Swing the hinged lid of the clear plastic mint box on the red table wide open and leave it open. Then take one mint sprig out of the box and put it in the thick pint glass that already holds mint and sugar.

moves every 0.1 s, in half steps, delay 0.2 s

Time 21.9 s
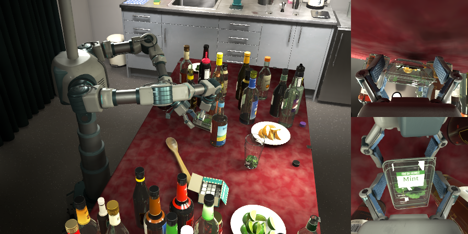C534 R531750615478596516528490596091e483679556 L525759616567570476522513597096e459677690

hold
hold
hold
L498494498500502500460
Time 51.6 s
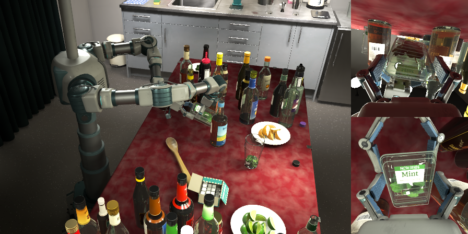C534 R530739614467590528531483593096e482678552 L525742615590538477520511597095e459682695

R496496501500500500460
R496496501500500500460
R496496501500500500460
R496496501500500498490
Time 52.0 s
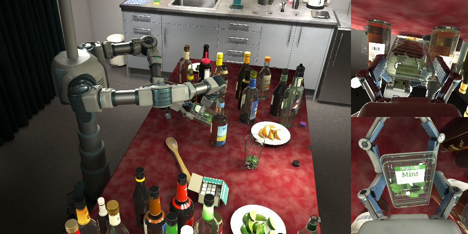C534 R530739614467590528531483593093e482678552 L525742615590538477520511597095e459682695

R497496503500500498490
R496498501500500500490
hold
hold
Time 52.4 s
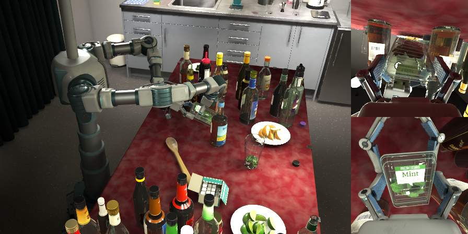C534 R530739614467590528531483593093e482678552 L525742615590538477520511597095e459682695

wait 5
L496494501
hold
hold
hold
R498496500 L496496501
R500496500502502498500 L494498501498502498500
R502494500503502497500 L492500502496502501500
R503494497505500497500 L490502500
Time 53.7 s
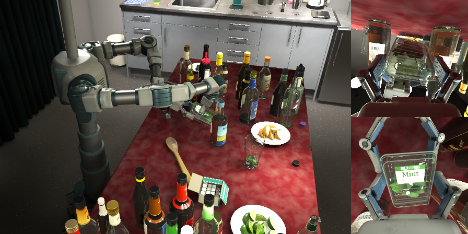C534 R530738614467590528531483593093e482678552 L525742615590538477520511597095e459682695

R505492497507500496500 L488504501495500503500
R507490496507502494500 L486504501
R507490496507502494500 L486504501493502504500
R509490496
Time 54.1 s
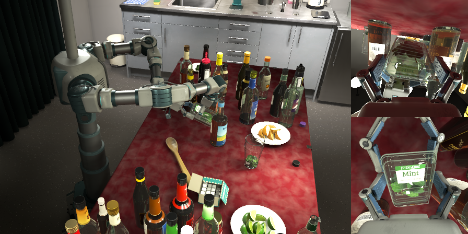C534 R530739613467590529532482593092e482678551 L525742615589538477520511597095e458683695

R509488496507500494500 L484504502
hold
hold
hold
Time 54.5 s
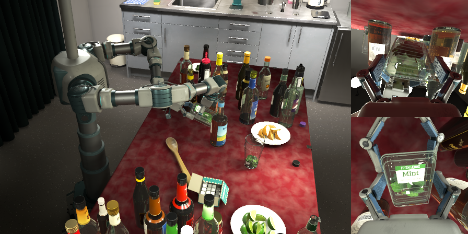C534 R530738613468590529532481593092e482678551 L525742615590538477521511597095e458683695

hold
R511488495 L484506502
R513488493509502494500 L482506502491502504500
R515488493 L480508503
R515488493508500492500
hold
R507492494
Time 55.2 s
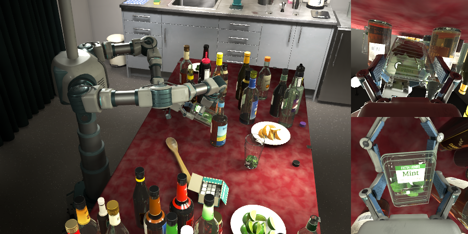C534 R531738613469590531532479592091e482678549 L525743615589539476520513597095e458684696

R505494497502502498490 L485496499498504498500
R505496497502502498490
R505496497501500496490
hold
